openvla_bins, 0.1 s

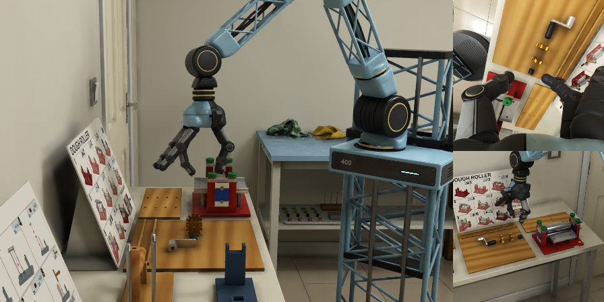R -58 42 1536, 1 100 9, -93 5 -37, 55, tips 0 -41 176, 30 124 157, 0 37 178, -30 121 160. Base. Camera 1404, 2 -98 -21

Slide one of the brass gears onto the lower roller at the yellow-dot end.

124 133 118 125 140 129 91 128 128 128 128 128 128 128 128 128 128 128 128 128 128 128
